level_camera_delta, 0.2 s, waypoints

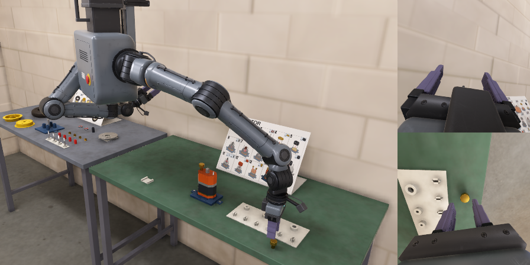R 275 724 969, 0 100 0, -45 0 -89, 40. L -223 394 1771, 73 -51 45, 52 0 -85, 94. Base. Camera 1640, 1 35 94, 100 -2 0

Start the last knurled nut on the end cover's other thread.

R505511494500494500500 L500500500500500500500 B500500500
